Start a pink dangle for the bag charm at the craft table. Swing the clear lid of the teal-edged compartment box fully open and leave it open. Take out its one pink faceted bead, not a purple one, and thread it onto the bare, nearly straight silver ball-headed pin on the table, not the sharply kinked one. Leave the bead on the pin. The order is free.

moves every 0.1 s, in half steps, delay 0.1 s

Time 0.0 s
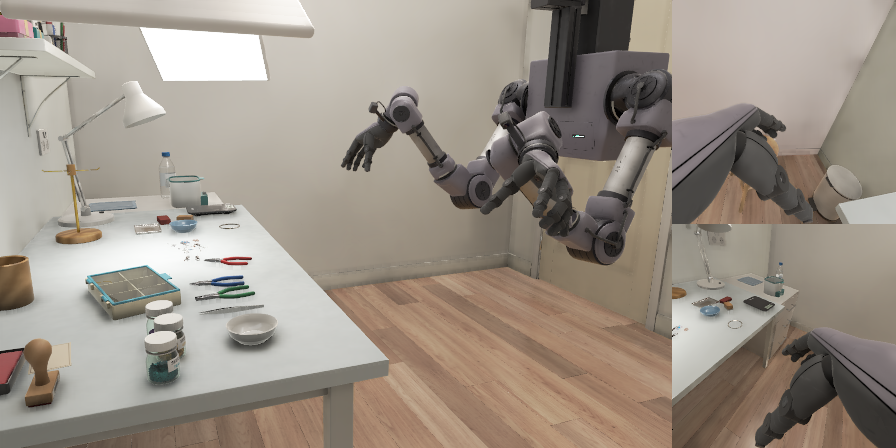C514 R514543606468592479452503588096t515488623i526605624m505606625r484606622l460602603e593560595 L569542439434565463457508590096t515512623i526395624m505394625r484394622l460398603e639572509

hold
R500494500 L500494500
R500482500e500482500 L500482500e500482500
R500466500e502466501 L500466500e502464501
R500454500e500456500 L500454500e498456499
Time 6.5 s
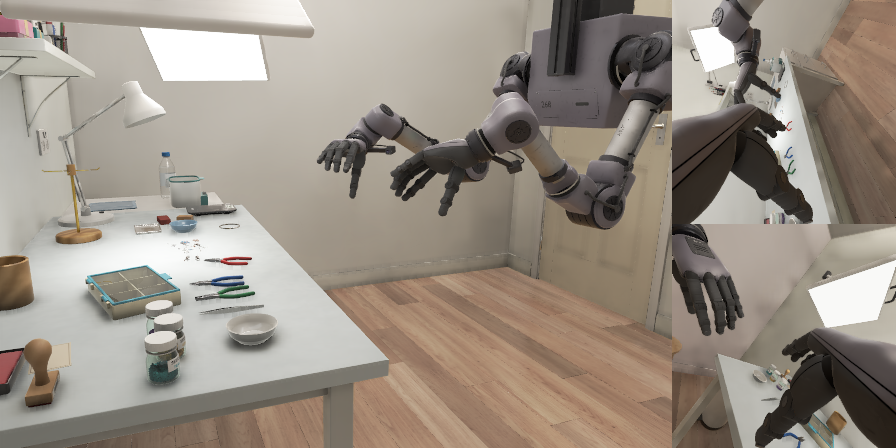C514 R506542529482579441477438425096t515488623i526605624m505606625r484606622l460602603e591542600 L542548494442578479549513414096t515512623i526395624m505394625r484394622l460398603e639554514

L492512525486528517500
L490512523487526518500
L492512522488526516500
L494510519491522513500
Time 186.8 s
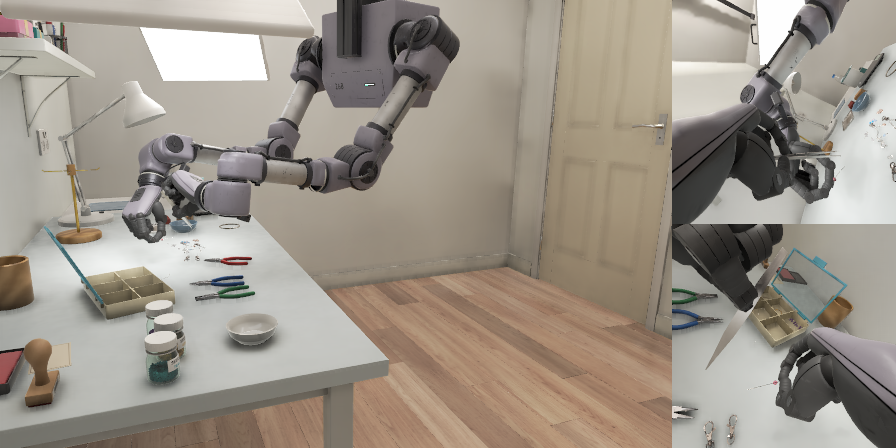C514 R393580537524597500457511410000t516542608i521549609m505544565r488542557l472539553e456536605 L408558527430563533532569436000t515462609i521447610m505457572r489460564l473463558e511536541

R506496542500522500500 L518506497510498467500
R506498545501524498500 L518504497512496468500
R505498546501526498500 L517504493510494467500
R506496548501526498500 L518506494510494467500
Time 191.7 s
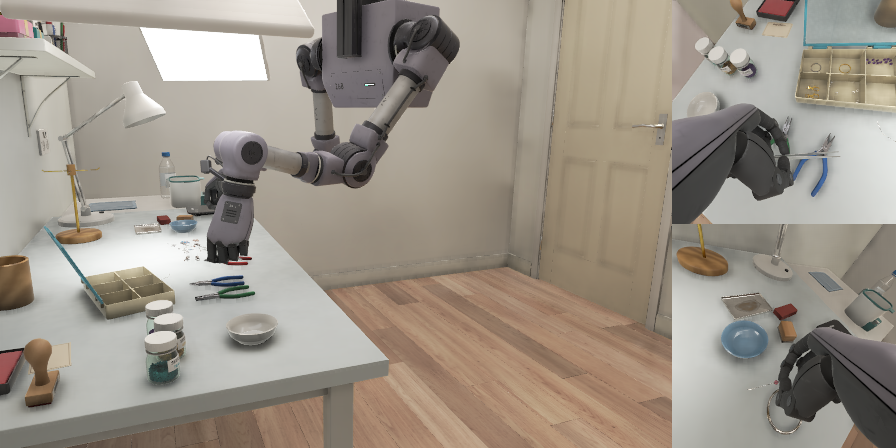C514 R406581630502598478420515559000t516542608i521549608m505544565r488542557l472539553e491547673 L444576492494585552520450584000t515462609i521447610m505457572r489460564l473463558e508536546

L508506478491472495500
L511508475491468495500
L511506475490468496500
L512506474487468497500
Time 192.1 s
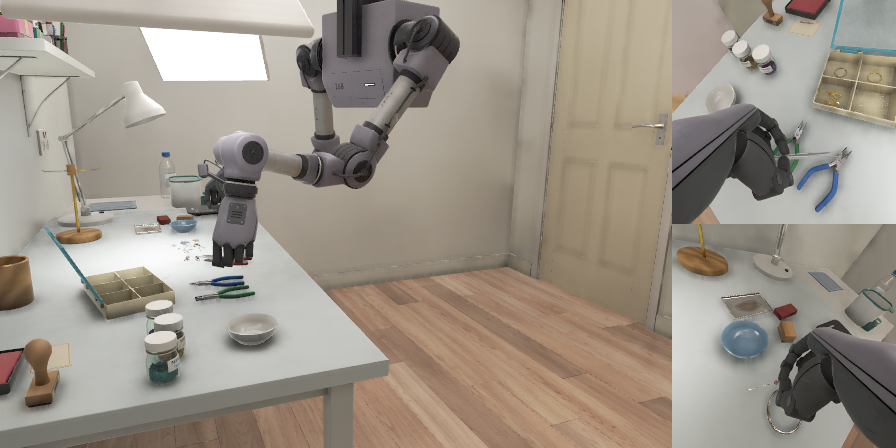C514 R406581630502598478420515559000t516542608i521549609m505544565r488542557l472539553e491547673 L446578487486588545500455589000t515462609i521447610m505457572r489460564l473463558e509536546

L511508475487470497500
L512508476489470498500
L512506476487468500500
L511506475486468501500
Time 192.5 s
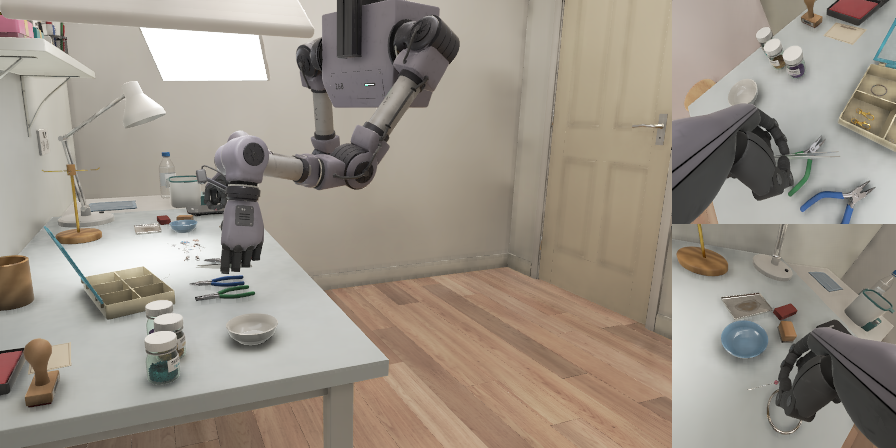C514 R406581630502598478420515559000t516542608i521549608m505544565r488542557l472539553e491547673 L448579481478592532478463590000t515462609i521447610m505457572r489460564l473463558e509537547

L511508475486468501500
L511510475486470501500
L511510475485470503500
L512512476483470504500
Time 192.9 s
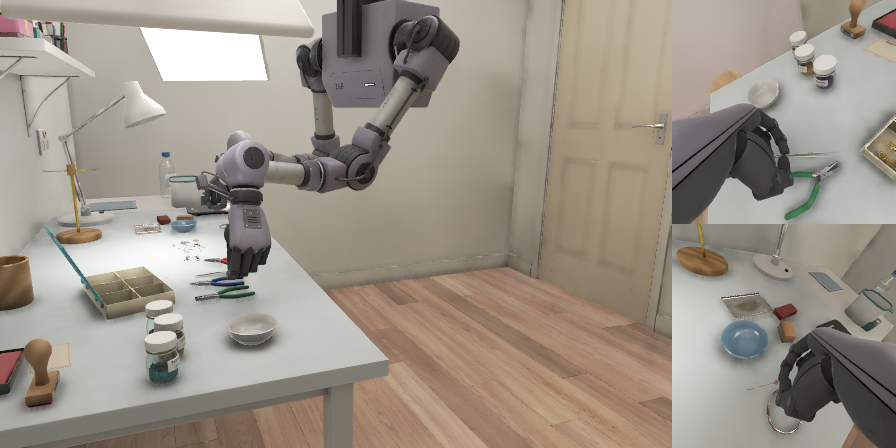C514 R406581630502598478420515559000t516542608i521549608m505544565r488542557l472539553e491547673 L450581475472595516457473586000t515462609i521447610m505457572r489460564l473463558e510537547

L514514478483470504500
L513516479483472504500
L511516478482472506500
L510520479485474505500
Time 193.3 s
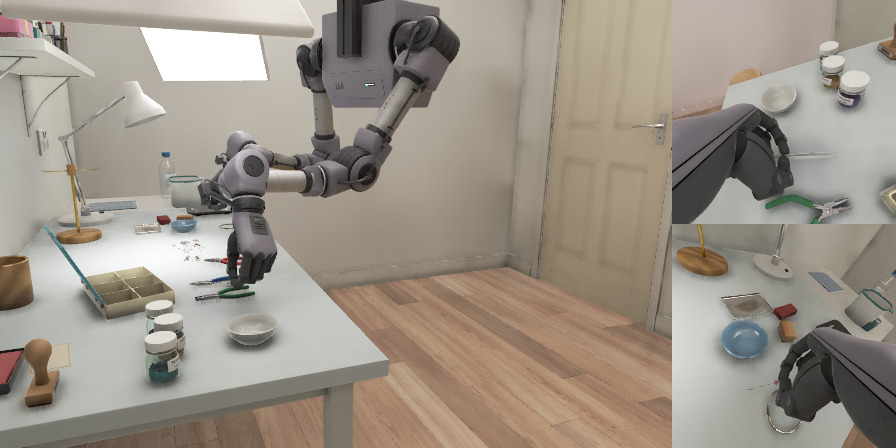C514 R406581630502598478420515559000t516542608i521549608m505544565r488542557l472539553e491547673 L453585468466594494437482576000t515462609i521447610m505457572r489460564l473463558e511538548

L509524484489480504500
L505530491493488502500
L501536498
L500532500
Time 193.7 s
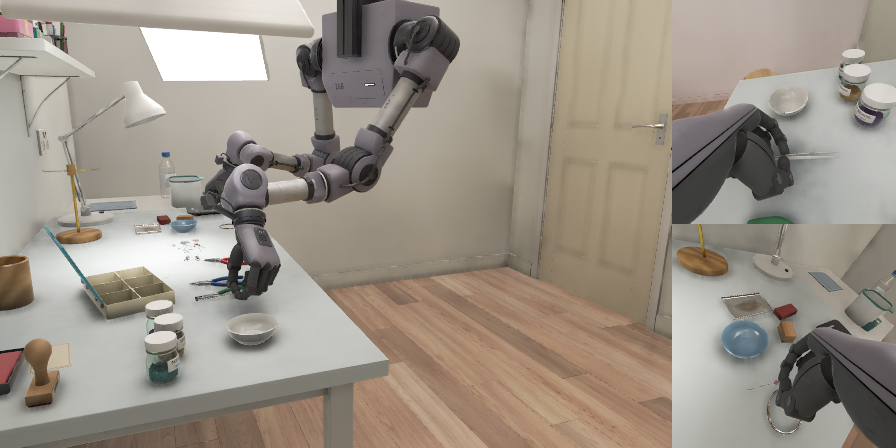C514 R406581630502598478420515559000t516542608i521549609m505544565r488542557l472539553e491547673 L454590465466593486430485570000t515462609i521447610m505457572r489460564l473463558e512538546

L500522500499500502500
L500512500
L500508500
hold
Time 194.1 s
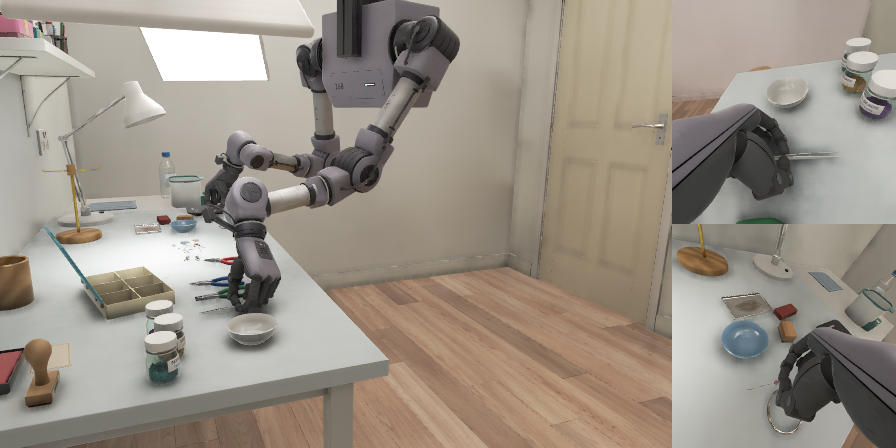C514 R406581630502598478420515559000t516542608i521549608m505544565r488542557l472539553e491547673 L454595466465593485430485570000t515462609i521447610m505457572r489460564l473463558e512538546

hold
hold
Lt500499500i500501500
Lt500501500i500499500
hold
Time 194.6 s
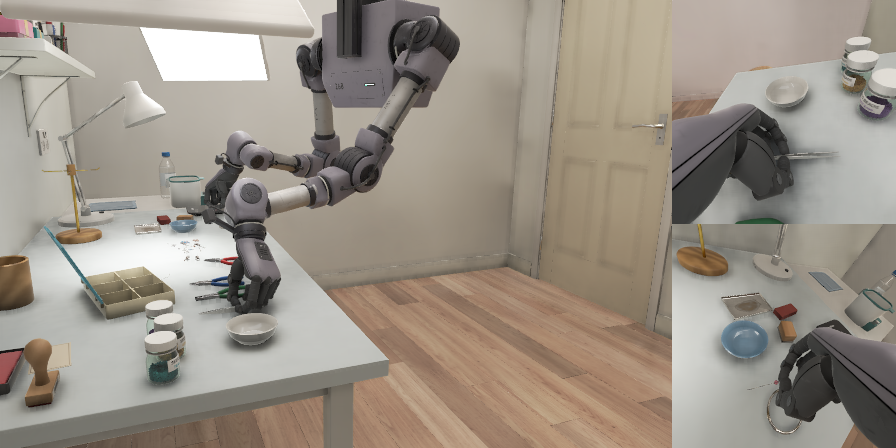C514 R406581630502598478420515559000t516542608i521549608m505544565r488542557l472539553e491547673 L454595465465593485430485570000t515462609i521447610m505457572r489460564l473463558e512538546

Lt500501500i500499500
Lt500501500i500499500
Lt500501500i500499500
Lt500504500i500496500
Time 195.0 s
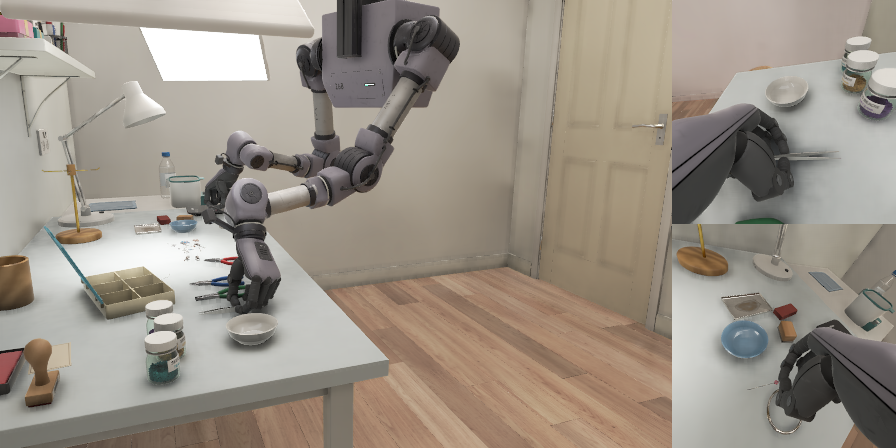C514 R406581630502598478420515559000t516542608i521549608m505544565r488542557l472539553e491547673 L454595465465593485430485570000t515463609i522445610m505457572r489460564l473463558e512538546

Lt500503500
Lt500501500i500496500
hold
Lt500501500i500495500m500500501r500500501
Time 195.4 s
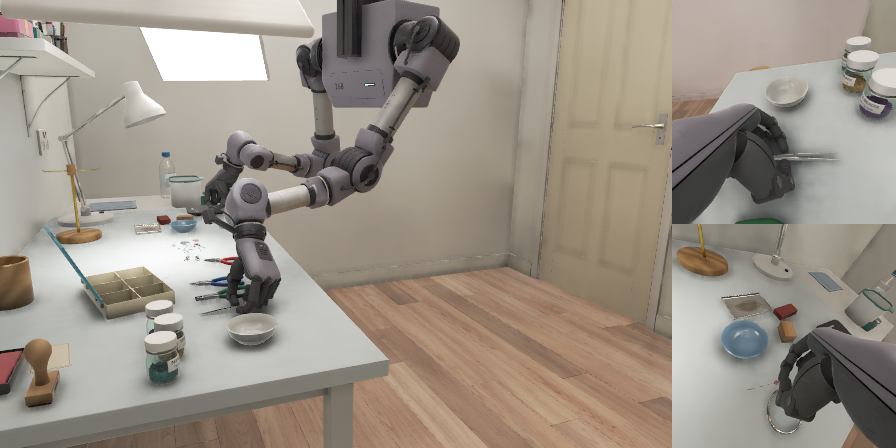C514 R406581630502598478420515559000t516542608i521549608m505544565r488542557l472539553e491547673 L454595465465593485430485570002t515466609i522442609m505457572r489460564l473463558e512538546

Lm500500502l500500501
Lr500500501
Lt500501500r500500501l500500501
L500498500m500500501
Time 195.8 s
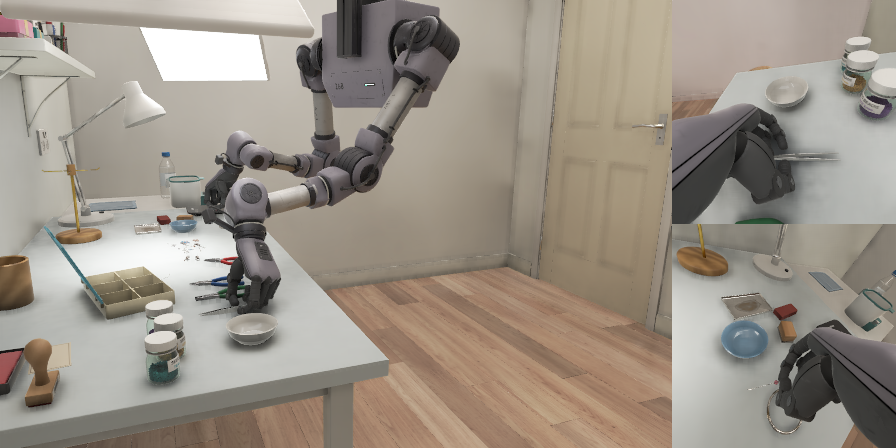C514 R406581630502598478420515559000t516542608i521549608m505544565r488542557l472539553e491547673 L454595465465593485430485570005t515467609i522438609m505457573r489460565l473463559e512538546

L500492500t500501500i500499501
L500480500i500501500
L498466499t500502500i500499500
L497450495i500500499
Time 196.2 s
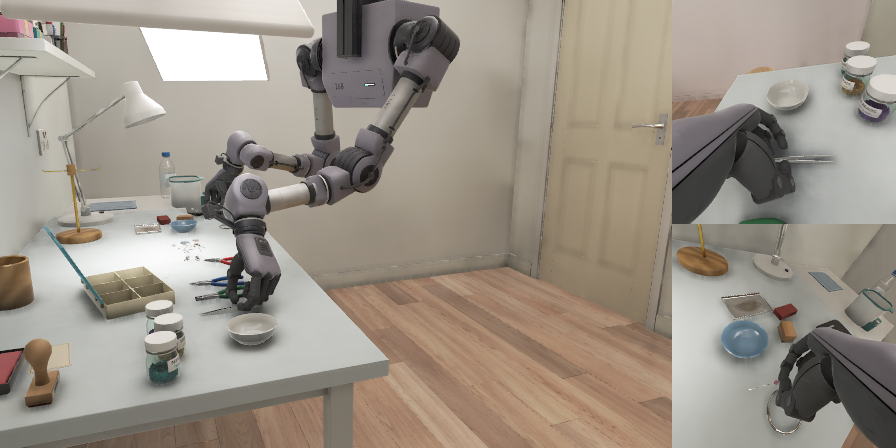C514 R406581630502598478420515559000t516542608i521549608m505544565r488542557l472539553e491547673 L454591465465593485430485570006t515468609i522438610m505457574r489460566l473463559e512538547

L497436492t500502500i500499500
L496426489t500502500
L495426488
L494440489
